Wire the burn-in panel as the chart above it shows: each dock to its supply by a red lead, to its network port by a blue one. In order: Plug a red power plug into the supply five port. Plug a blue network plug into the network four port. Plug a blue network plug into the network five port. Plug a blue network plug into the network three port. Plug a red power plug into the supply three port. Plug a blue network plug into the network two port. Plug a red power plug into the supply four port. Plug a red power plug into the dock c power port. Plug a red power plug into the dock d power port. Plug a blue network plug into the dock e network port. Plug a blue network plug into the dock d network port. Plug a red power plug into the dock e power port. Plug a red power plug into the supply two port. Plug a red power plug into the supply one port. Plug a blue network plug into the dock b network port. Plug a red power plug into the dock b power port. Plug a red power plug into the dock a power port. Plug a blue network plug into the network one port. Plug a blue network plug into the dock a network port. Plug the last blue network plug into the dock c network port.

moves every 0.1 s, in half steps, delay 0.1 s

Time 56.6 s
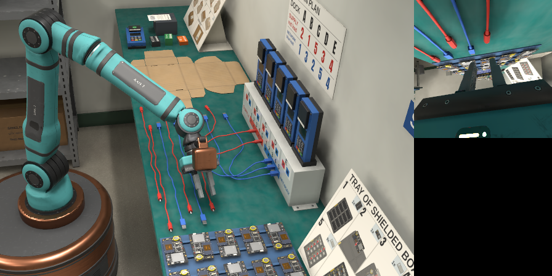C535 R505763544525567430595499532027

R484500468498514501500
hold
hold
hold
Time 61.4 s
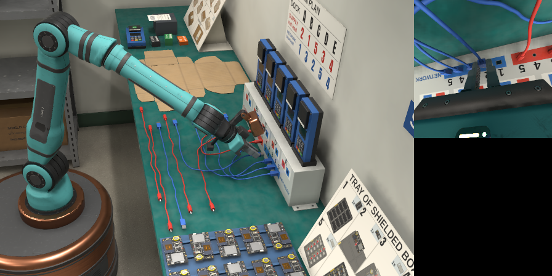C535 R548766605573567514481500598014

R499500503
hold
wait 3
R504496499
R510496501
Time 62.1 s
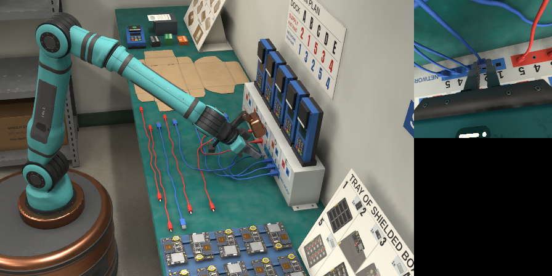C535 R549767605573567516479500598014

R517498503
R518498505
R520496506
R520496506
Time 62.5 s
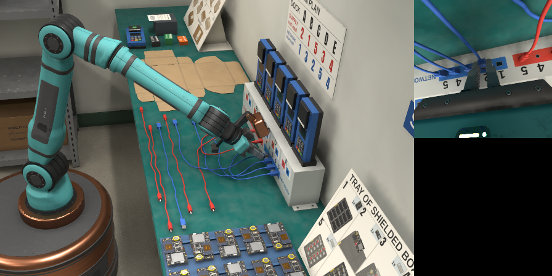C535 R552767606572567516479500598014

R520498506
R522498505
R518498505
hold
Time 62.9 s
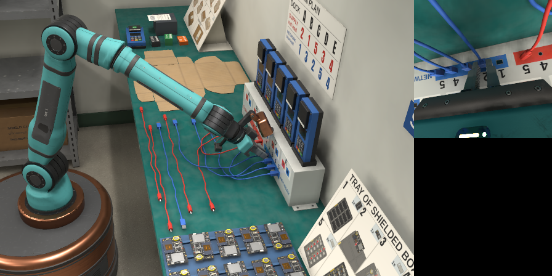C535 R555766606572568516479500598014

hold
R506498501
R500498500
R497498499
R494498499
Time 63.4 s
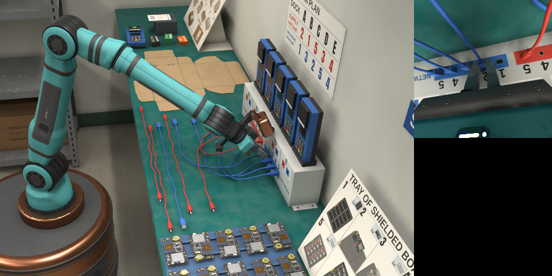C535 R555766607572567516479500598014

hold
hold
R496498501500500500510
R496498501500500500507
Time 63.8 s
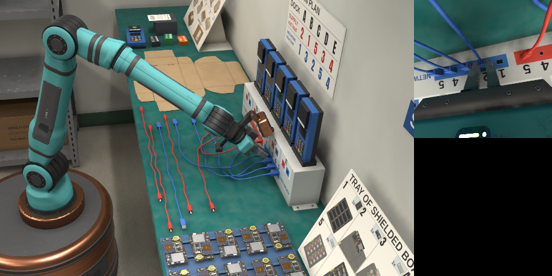C535 R555767607573567516479500598015

hold
hold
R496494501
R490480499
R480464494500504500506
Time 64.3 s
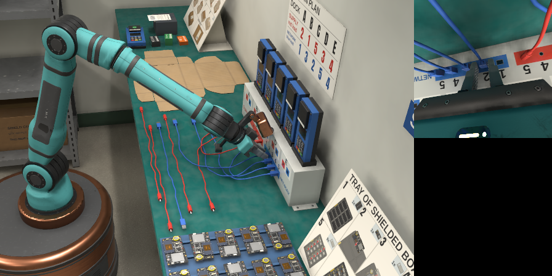C535 R555767606573567516479500598021

R464454478500514500500
R450456461500528500500
R442466448500538500500
R438474442500542500500
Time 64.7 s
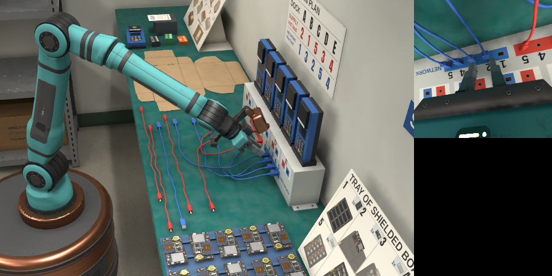C535 R549760603574567510487500599027

R438482438500544500500
R435490435498544501500
R434496433497542499500
R432502432498540501500
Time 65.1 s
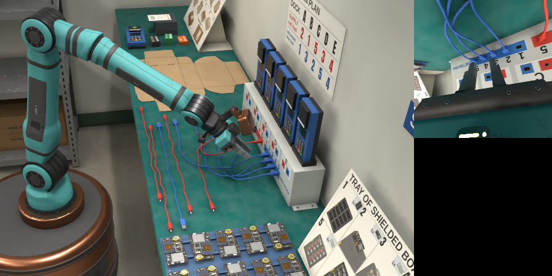C535 R538757591574567490514499599027

R432504432500540500500
R432506432500538500500
R432506432497538499500
R431506431498538501500
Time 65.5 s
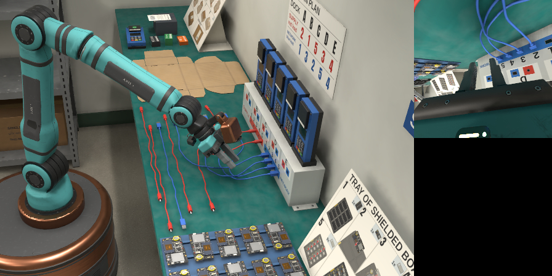C535 R526758579569567473537499593027

R431506431498540501500
R431506431498540501500
R431506431498540501500
R431506431498538501500
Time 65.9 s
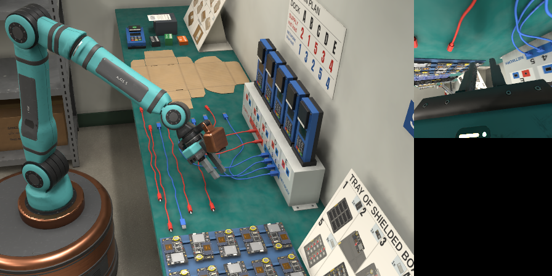C535 R514759566561567457558499581027

R432508432498538501500
R429506432498538501500
R430506434500540500500
R429506432500540500500
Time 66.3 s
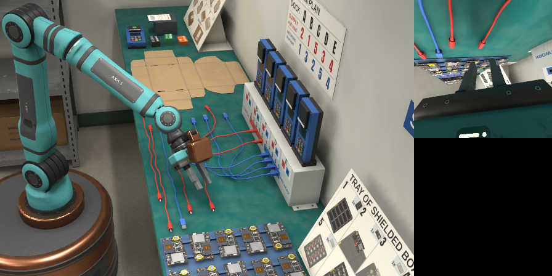C535 R502761554549567444576500565027

R430506434498540501500
R430506434498538501500
R430506434498538501500
R434506436499536503500
